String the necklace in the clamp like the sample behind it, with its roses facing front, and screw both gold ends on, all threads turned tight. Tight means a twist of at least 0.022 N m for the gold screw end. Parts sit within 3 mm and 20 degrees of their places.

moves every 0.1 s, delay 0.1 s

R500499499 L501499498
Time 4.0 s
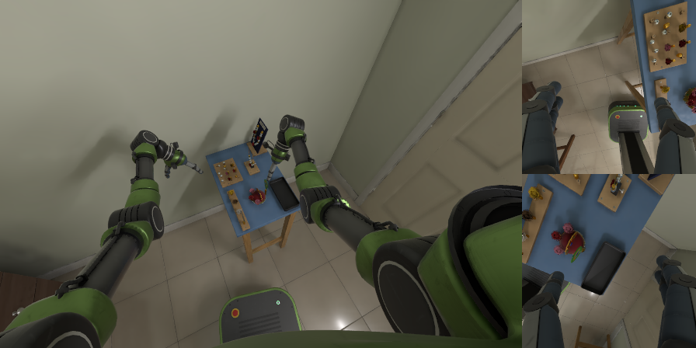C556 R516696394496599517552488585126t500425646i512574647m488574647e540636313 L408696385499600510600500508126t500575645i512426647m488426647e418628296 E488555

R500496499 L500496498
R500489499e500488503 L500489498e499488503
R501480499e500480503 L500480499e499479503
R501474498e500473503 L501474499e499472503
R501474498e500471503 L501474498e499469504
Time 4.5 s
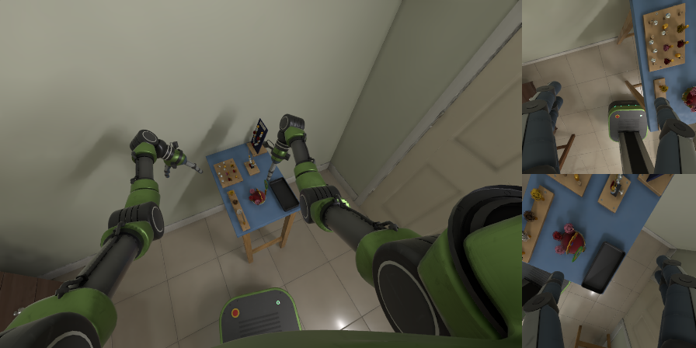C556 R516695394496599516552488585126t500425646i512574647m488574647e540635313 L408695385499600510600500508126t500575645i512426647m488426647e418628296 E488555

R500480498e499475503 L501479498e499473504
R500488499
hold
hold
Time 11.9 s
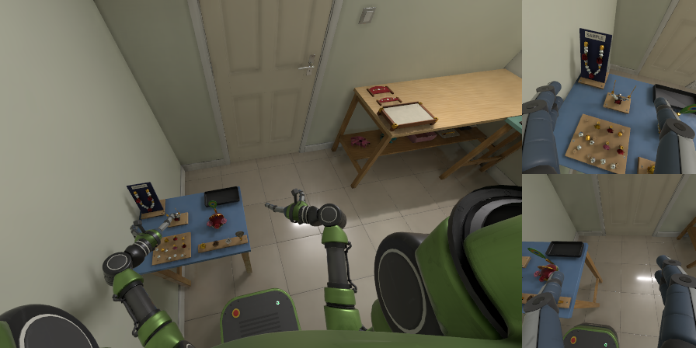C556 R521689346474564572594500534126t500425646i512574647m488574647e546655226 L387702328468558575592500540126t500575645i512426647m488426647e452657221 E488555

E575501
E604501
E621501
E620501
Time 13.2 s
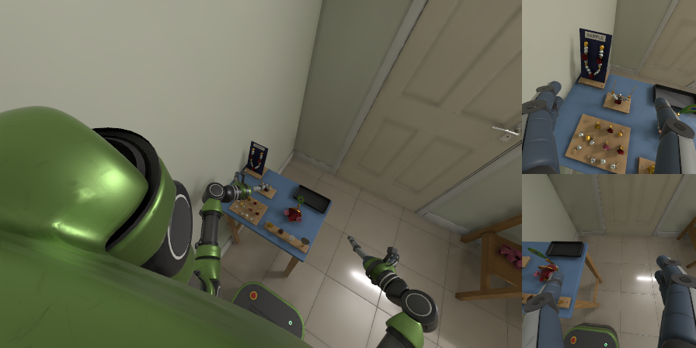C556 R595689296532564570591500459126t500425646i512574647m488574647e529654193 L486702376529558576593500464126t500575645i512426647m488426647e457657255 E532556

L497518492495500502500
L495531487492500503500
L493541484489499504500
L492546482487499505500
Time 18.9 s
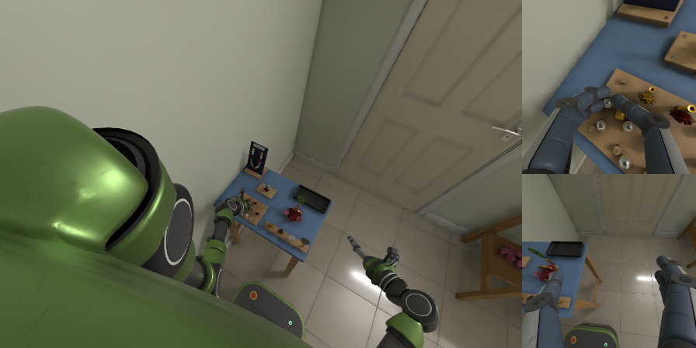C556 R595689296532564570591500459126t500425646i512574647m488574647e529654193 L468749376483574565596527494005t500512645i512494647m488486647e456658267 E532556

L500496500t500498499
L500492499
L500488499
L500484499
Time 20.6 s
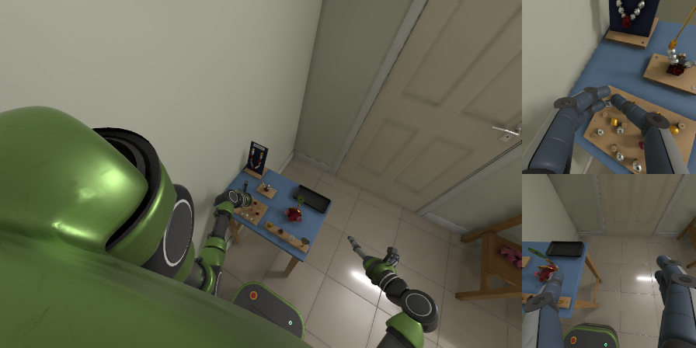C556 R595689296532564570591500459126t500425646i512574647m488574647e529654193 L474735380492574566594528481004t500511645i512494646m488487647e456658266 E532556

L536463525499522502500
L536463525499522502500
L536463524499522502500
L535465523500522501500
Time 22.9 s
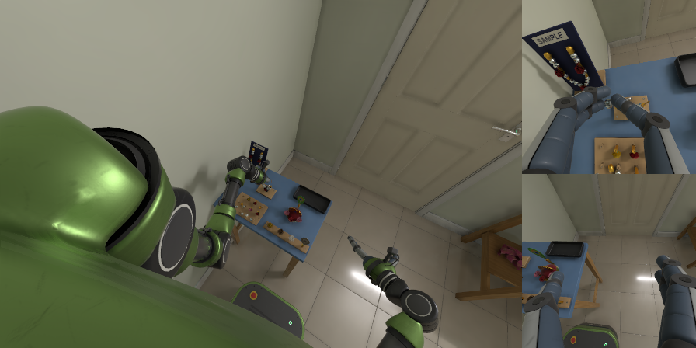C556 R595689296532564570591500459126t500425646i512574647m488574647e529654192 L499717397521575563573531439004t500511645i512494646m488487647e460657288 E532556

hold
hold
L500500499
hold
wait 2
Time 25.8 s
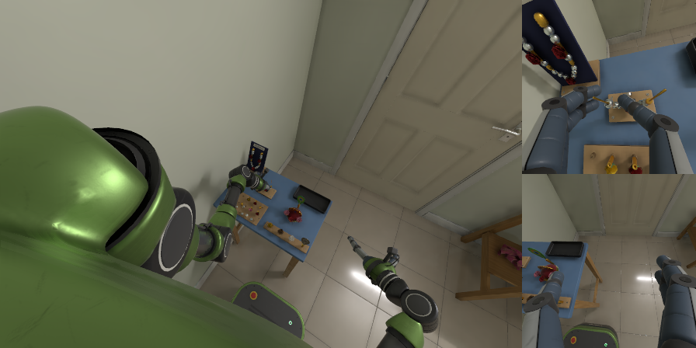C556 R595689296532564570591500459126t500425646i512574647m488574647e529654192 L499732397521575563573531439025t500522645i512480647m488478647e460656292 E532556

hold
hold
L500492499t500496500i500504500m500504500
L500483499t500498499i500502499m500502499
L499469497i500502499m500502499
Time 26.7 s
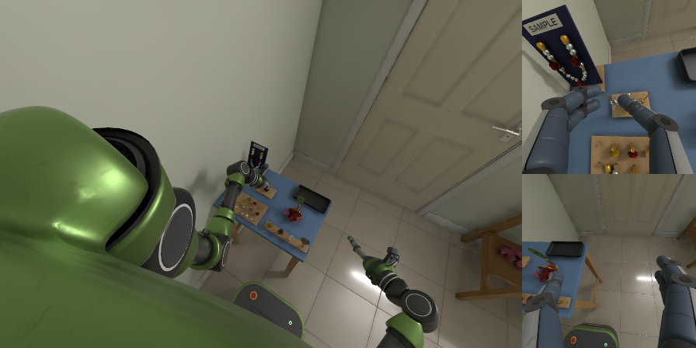C556 R595689296532564570591500459126t500425646i512574647m488574647e528654192 L498721393520575563575531441022t500521645i512481646m488481646e459657286 E532556

L477516447504477498500t500499500
L476524445505476498500t500499500
L476527445505475498500m500501500
L476528445505475498500t500499500i500501500
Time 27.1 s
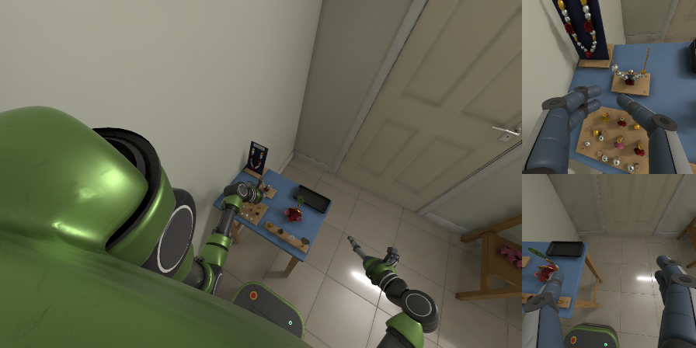C556 R595689296532564570591500459126t500425646i512574647m488574647e529654193 L490726377504572569587531463020t500519645i512482646m488482646e456658266 E532556

L476528446505476498500
L478527451505478498500t500501500i500499500m500499500
L482525459505481499500t500500501i500499500m500499500
L487522472503487499500
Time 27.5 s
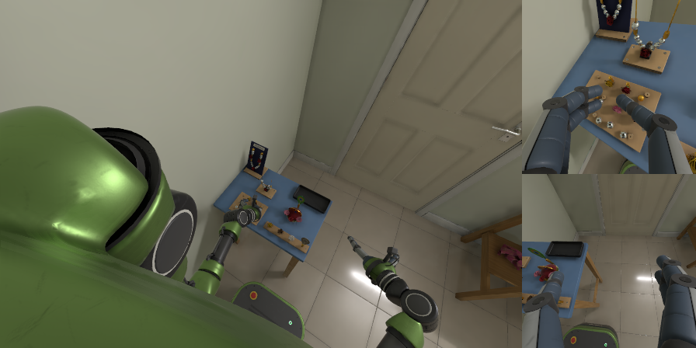C556 R595689296532564570591500459126t500425646i512574647m488574647e529654193 L482735361487568572595530489020t500519645i512482646m488482646e450656249 E532556

L493518484
L496512493501497500500
hold
hold
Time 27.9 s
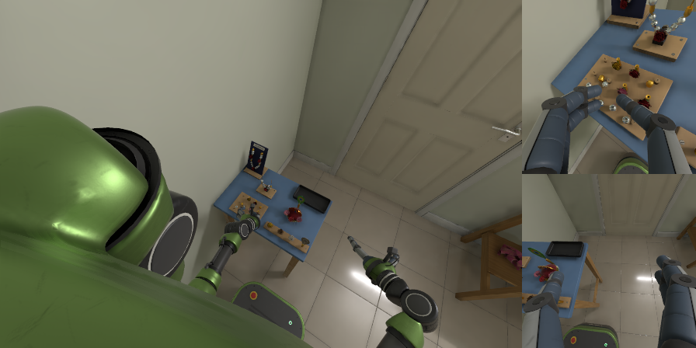C556 R595689296532564570591500459126t500425646i512574647m488574647e529654193 L479741355481567572595530498020t500519646i512482646m488482646e447655246 E532556

hold
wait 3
L501507500
L502513500
L501517499
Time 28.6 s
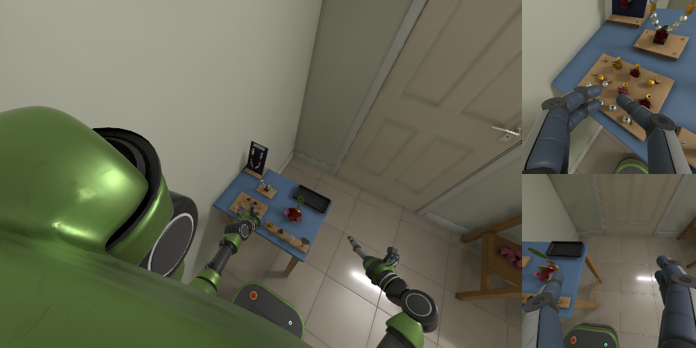C556 R595689296532564570591500459126t500425646i512574647m488574647e529654193 L479741355480567572595530498020t500519646i512482646m488482646e447655246 E532556

L501517499500500499500
L500515499
L500512499
L500508499
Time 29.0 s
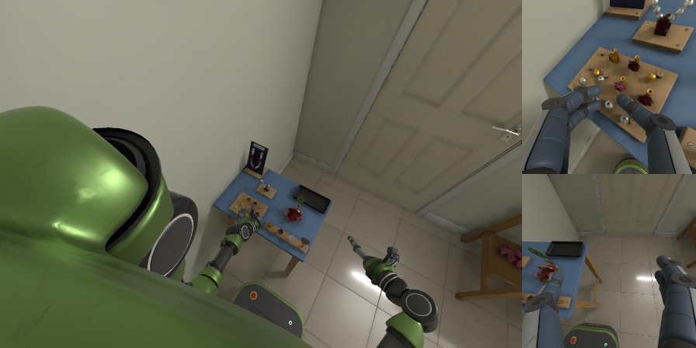C556 R595689296532564570591500459126t500425646i512574647m488574647e529654193 L480747355481567572595530498020t500519646i512482646m488482646e448656249 E532556

L500505499
hold
hold
hold
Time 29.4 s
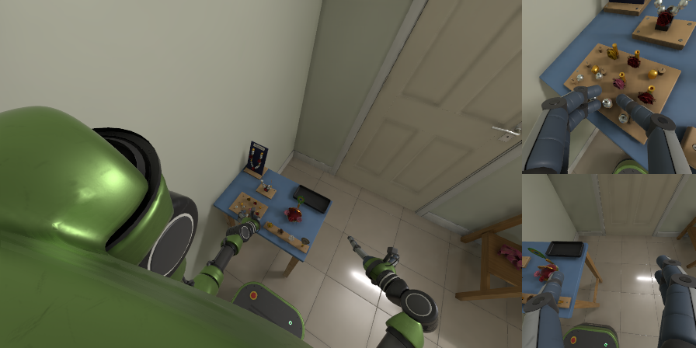C556 R595689296532564570591500459126t500425646i512574647m488574647e529654193 L480749355481567572596530498020t500519646i512482646m488482646e448656250 E532556

Lt500495499i500503500m500504500
Lt500494499i500504500
Lm500504500
Lt500495500i500504500m500504500
Lt500496500i500504500m500504500
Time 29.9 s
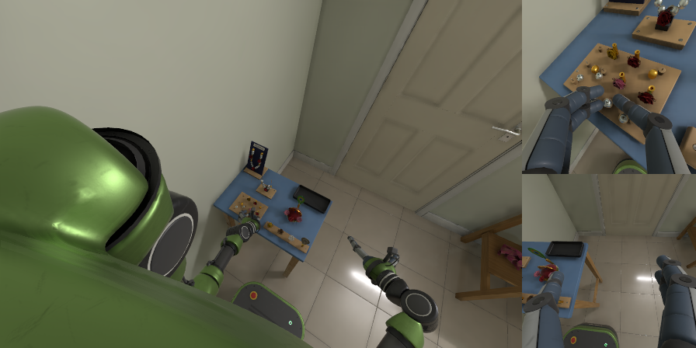C556 R595689296532564570591500459126t500425646i512574647m488574647e529654193 L480749355481567572596529498011t500513645i512485646m488485646e449656250 E532556

Lt500496500i500504500m500499500
Lt500501500i500504500m500499500
Li500504500
Li500504500
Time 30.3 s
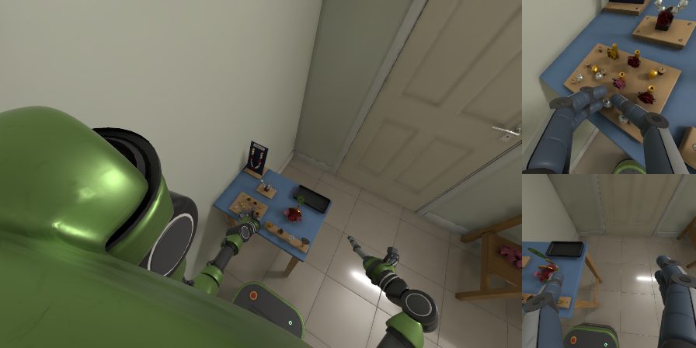C556 R595689296532564570591500459126t500425646i512574647m488574647e529654193 L480749355481567572596529498007t500511645i512489646m488484647e448656250 E532556

Li500504500
Li500504500
Lt500498499i500500499m500502499
Li500500499m500503499
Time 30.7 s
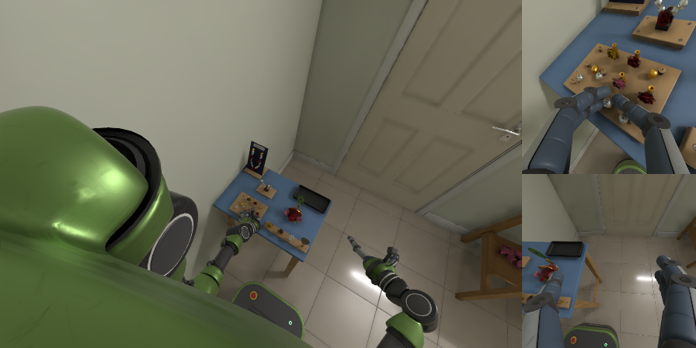C556 R595689296532564570591500459126t500425646i512574647m488574647e529654193 L480749355481567572596529498006t500513645i512494646m488485647e449656250 E532556

L500497500t500496500i500502500m500505500
L500494500t500501500i500499501m500501500
L499490500t500499500i500500501m500501499
L499486499t500498500i500501500m500503499
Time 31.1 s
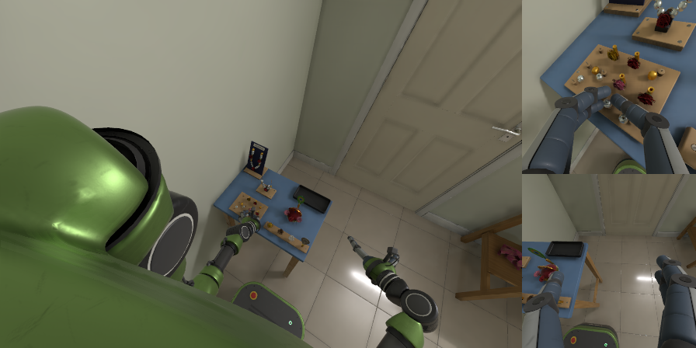C556 R595689296532564570591500459126t500425646i512574647m488574647e529654193 L480748355481567572596529498005t500512645i512494646m488486647e448656250 E532556

L499483499
L500482499t500498499
L500486500t500498499
Li500501500m500503499
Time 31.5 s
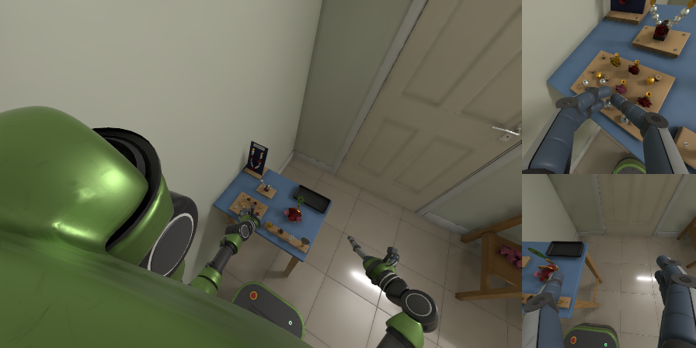C556 R595689296532564570591500459126t500425646i512574647m488574647e529654193 L480743355481567572596529498003t500510645i512495646m488486647e447655247 E532556

hold
hold
hold
L507492507500504500500
L514485515499510501500
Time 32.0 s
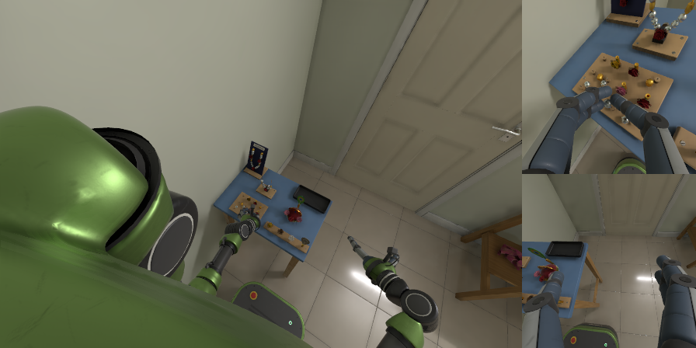C556 R595689296532564570591500459126t500425646i512574647m488574647e529654193 L480742355481567572596529498002t500510645i512496646m488486647e447655246 E532556

L523476526499516501500
L529471533499521502500
L533466537499523502500
L534465539498524502500
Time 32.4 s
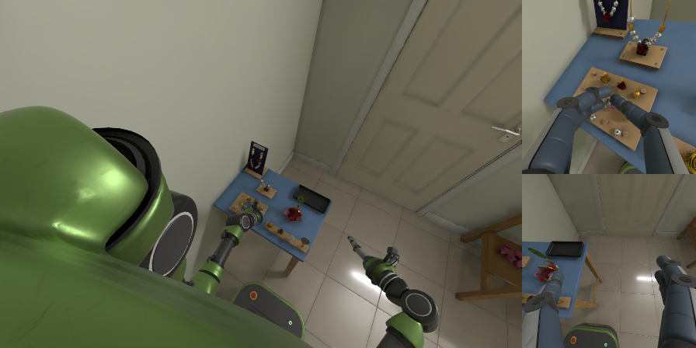C556 R595689296532564570591500459126t500425646i512574647m488574647e529654193 L486736362491567573594531484002t500510645i512496646m488486647e449656250 E532556

L534464539498525502500
L534464539498525502500
L534464539498525502500
L533465538498524502500
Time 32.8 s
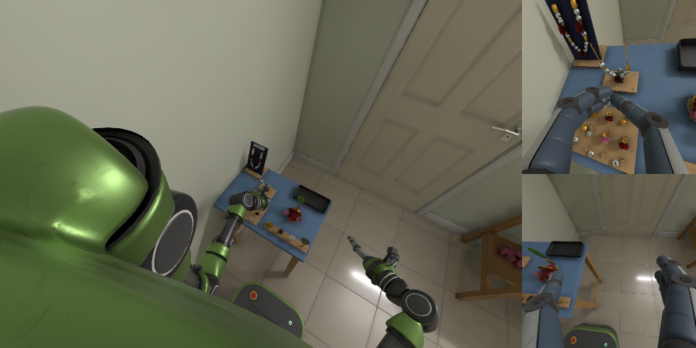C556 R595689296532564570591500459126t500425646i512574647m488574647e529654193 L498724375509569572585532458002t500510645i512496646m488486647e454658262 E532556

L530471534499522501500
L525478528499518501500
L517490519
L509499511
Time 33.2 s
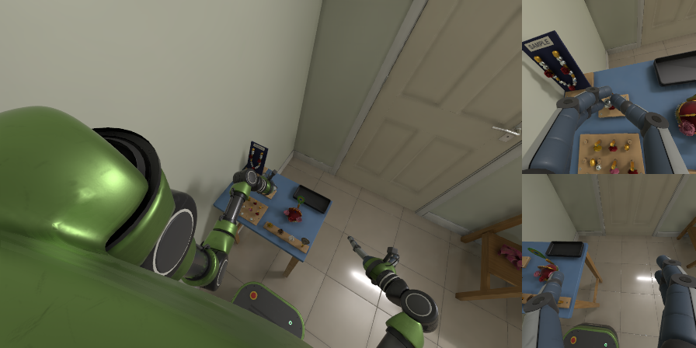C556 R595689296532564570591500459126t500425646i512574647m488574647e529654192 L509715386525570566571533438002t500510645i512496646m488486647e458658277 E532556

L504503503500502500500
L501502500
hold
hold
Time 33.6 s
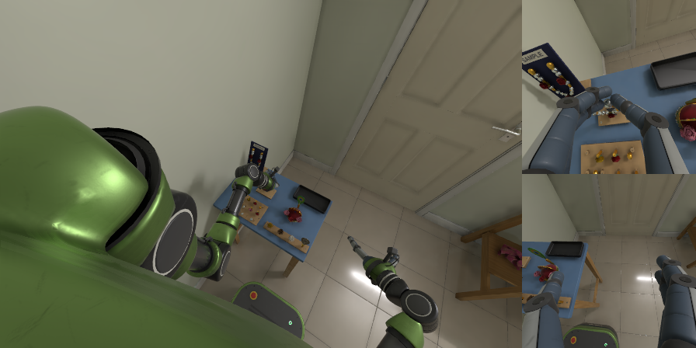C556 R595689296532564570591500459126t500425646i512574647m488574647e528654192 L511715389528571565568533434002t500510645i512496646m488486647e460658282 E532556

hold
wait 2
L499501500
L499503501
L499504501
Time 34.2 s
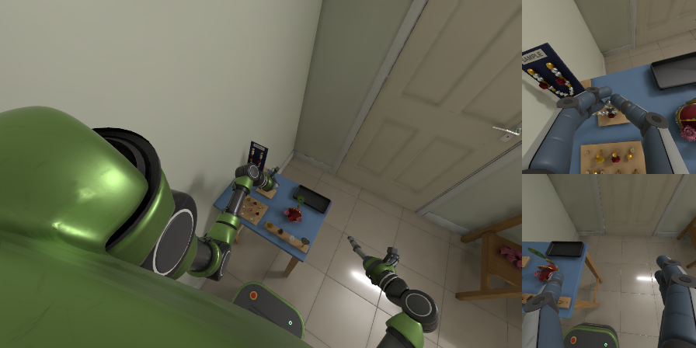C556 R595689296532564570591500459126t500425646i512574647m488574647e529654192 L511715389528570565568533434002t500510645i512496646m488486647e460658282 E532556

L499505501
L499505500
L499504499
L500503499
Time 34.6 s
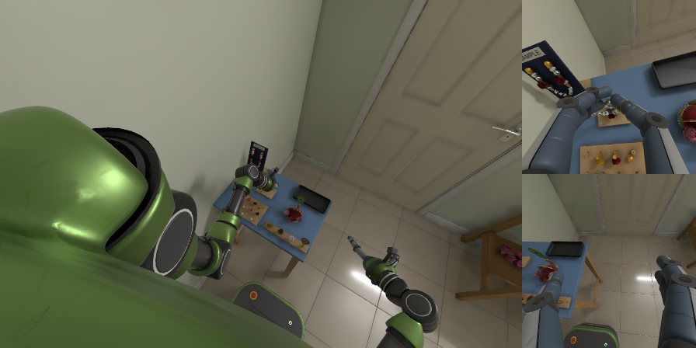C556 R595689296532564570591500459126t500425646i512574647m488574647e529654192 L511717389528570565568533434002t500510645i512496646m488486647e460658283 E532556

L500503498
hold
hold
hold
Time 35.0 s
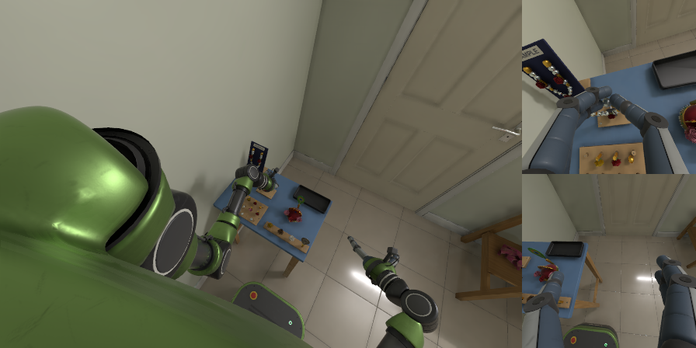C556 R595689296532564570591500459126t500425646i512574647m488574647e529654192 L511718390528570565568533435002t500510645i512496646m488485647e460658283 E532556

L500497498
L500494497
L500491498
L500490498
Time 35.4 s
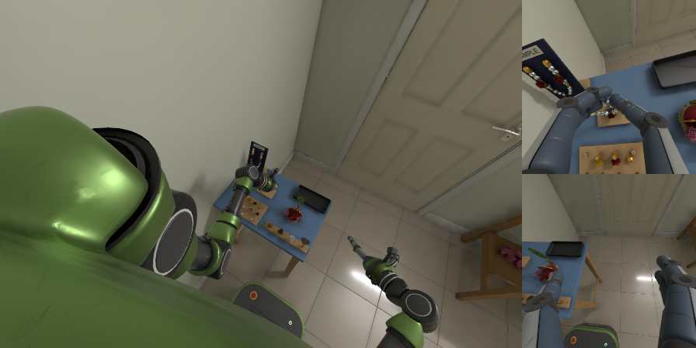C556 R595689296532564570591500459126t500425646i512574647m488574647e529654192 L511717389528571565568533434002t500510645i512496646m488485647e460658282 E532556

hold
hold
hold
hold
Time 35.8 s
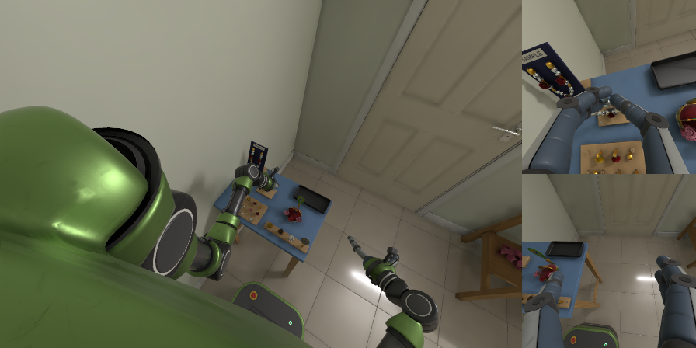C556 R595689296532564570591500459126t500425646i512574647m488574647e528654192 L511715389528571565568533434002t500510645i512496646m488485647e460658282 E532556

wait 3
L499502499502500499500t500499500m500505498
L499505498504500497500
L499506497506499496500
L499506497506499495500
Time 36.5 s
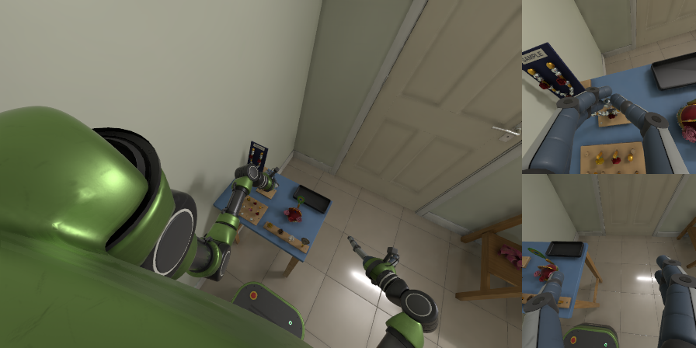C556 R595689296532564570591500459126t500425646i512574647m488574647e529654192 L511716389529569566568533435003t500511645i512496646m488486647e459658281 E532556

L499505498506499495500
L499505498506499495500
L499504499
hold
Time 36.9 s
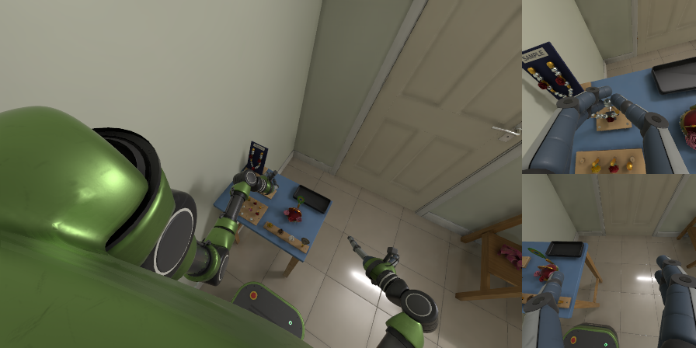C556 R595689296532564570591500459126t500425646i512574647m488574647e529654193 L511718389532563571571534438003t500511646i512496646m488487647e459658278 E532556

hold
Lm500503500
hold
hold
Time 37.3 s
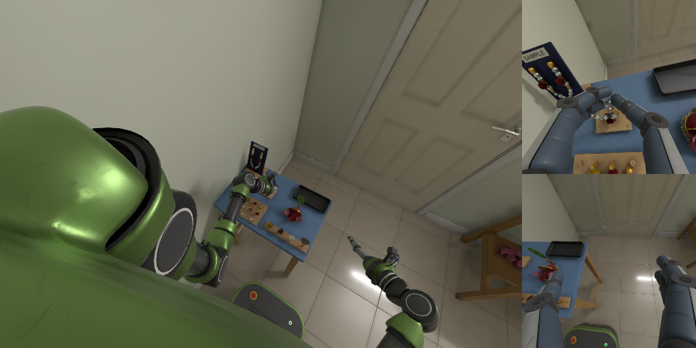C556 R595689296532564570591500459126t500425646i512574647m488574647e529654193 L511718389533561572571534439003t500511646i512496646m488487647e458658278 E532556

L500497499
L500495499
L500492499
L499491499
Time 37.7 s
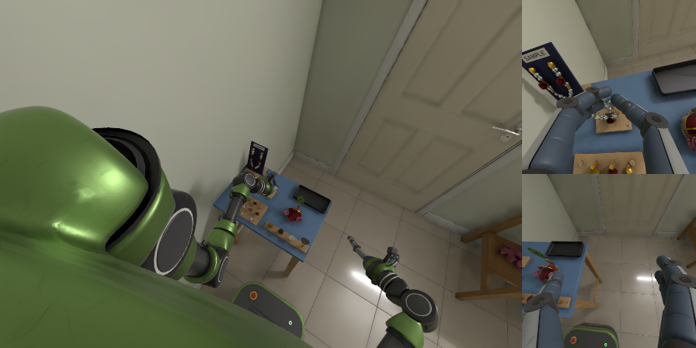C556 R595689296532564570591500459126t500425646i512574647m488574647e529654193 L511718389533561572571534439003t500511646i512496646m488487647e458658278 E532556

hold
L499496499
hold
hold
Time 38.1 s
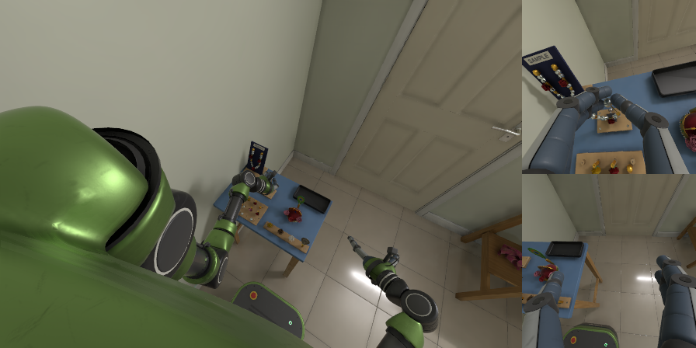C556 R595689296532564570591500459126t500425646i512574647m488574647e529654192 L511716388533561572571534439003t500511646i512496646m488487647e458658277 E532556

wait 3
L500501499
L500502498
L500504498
L500504499
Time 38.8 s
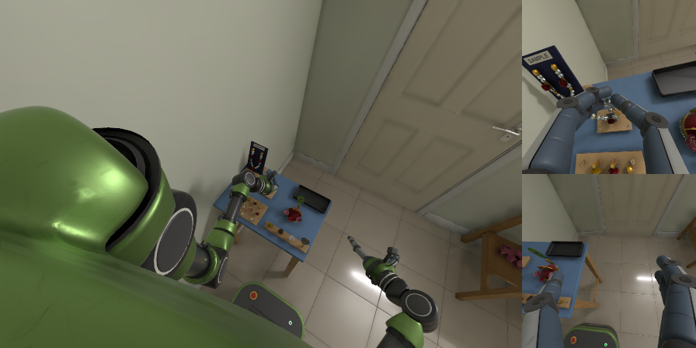C556 R595689296532564570591500459126t500425646i512574647m488574647e529654192 L511716388533561572571534439003t500511646i512496646m488487647e458658277 E532556

L500504499
L499504499
L499503499
L499503499
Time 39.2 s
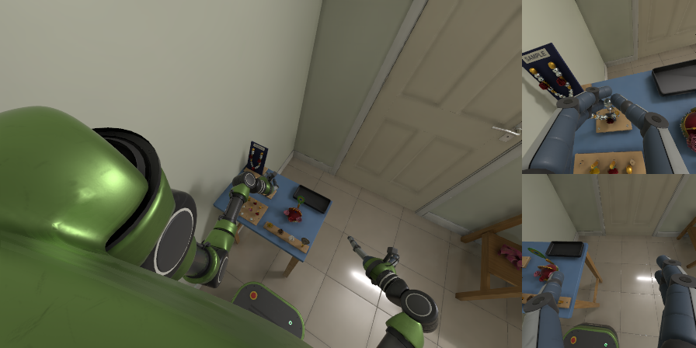C556 R595689296532564570591500459126t500425646i512574647m488574647e529654192 L511718388533561572571534439003t500511646i512496646m488487647e458658277 E532556

hold
hold
hold
hold
L500508499
